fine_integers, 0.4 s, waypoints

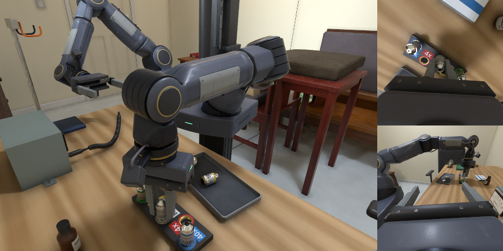R 445 -45 150, -4 100 -7, 100 4 7, 110. L 635 334 37, 0 0 -100, 31 -95 0, 22. Camera 861 565 370, -72 -53 -45, -59 81 -1
44484,-4451,14975,-11947,-13305,-11958,11000,63471,33374,3709,-31030,-4903,-10,2243

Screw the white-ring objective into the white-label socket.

44493,-4441,14970,-11937,-13310,-11964,11000,63477,33364,3722,-31381,-1472,3,3743
